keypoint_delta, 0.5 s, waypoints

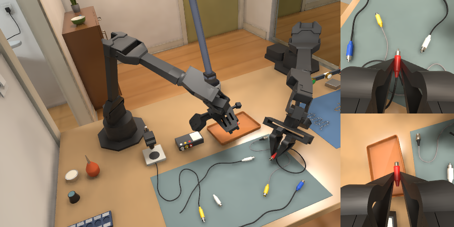R 130 591 675, 36 88 33, 26 24 -94, 10. L 245 639 553, -42 84 -35, -60 4 80, 10. Camera 672, -10 60 79, 99 16 0

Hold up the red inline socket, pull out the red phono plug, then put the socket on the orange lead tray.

R508537586506517443502503460 L498522497502498494491499510
